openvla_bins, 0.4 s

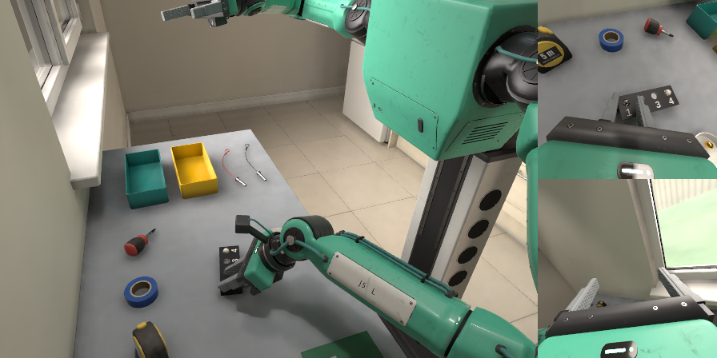R -196 -369 825, -69 47 -56, -71 -25 66, 110. L -80 196 730, -69 47 54, 26 -54 80, 30. Camera 602, 0 -83 -56

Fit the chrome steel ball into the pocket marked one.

128 128 128 128 128 128 255 133 115 117 128 128 128 70
